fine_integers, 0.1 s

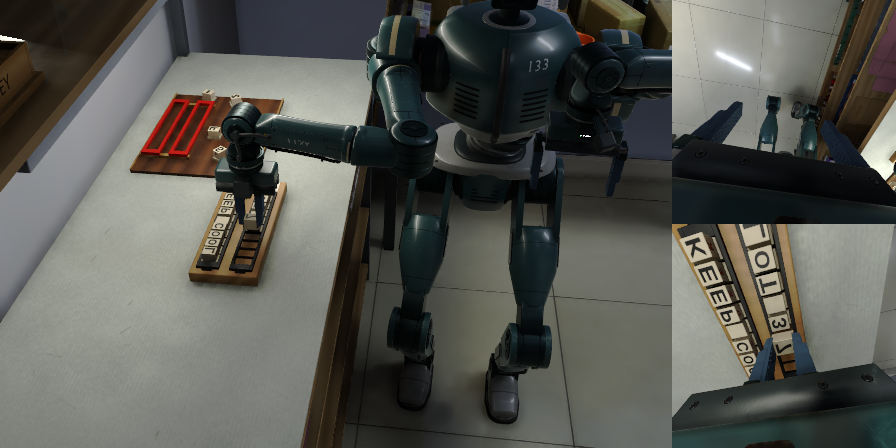R 362 -450 895, 1 0 -100, -6 100 -1, 24. L 398 121 1069, 0 0 -100, 0 -100 0, 110. Base. Camera 1467 -58 1790, -77 -16 -62, -19 98 -1
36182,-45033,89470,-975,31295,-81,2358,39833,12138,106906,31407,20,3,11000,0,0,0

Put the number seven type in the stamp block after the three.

36269,-45223,88083,-841,31305,-76,1159,39837,12135,106903,31408,20,2,11000,22,-4,-2
